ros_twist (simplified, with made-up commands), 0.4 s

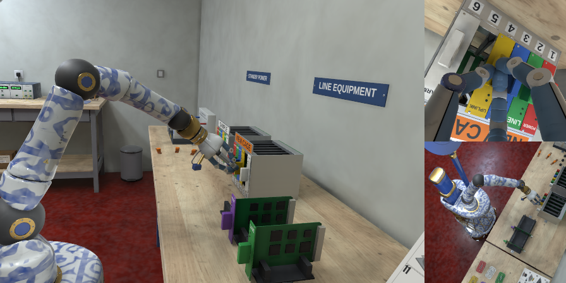R 639 234 103, 77 -2 -64, 2 100 0, 4, tips 0 -8 148, 15 1 148, 6 3 141. Base. Camera 313 -689 432, 25 94 -25, 97 -24 5

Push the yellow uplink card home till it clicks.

twist: {linear: {x: -0.092, y: -0.017, z: 0.017}, angular: {x: 0.00, y: 0.01, z: 0.00}}
gripper: {position: 0.005}
thumb: {thumb_x: 0.000, thumb_y: -0.028, thumb_z: 0.009}
index: {index_x: 0.039, index_y: 0.008, index_z: 0.014}
middle: {middle_x: 0.002, middle_y: 0.011, middle_z: -0.002}
cmd_vel: {linear: {x: 0.002, y: 0.000}, angular: {z: -0.003}}
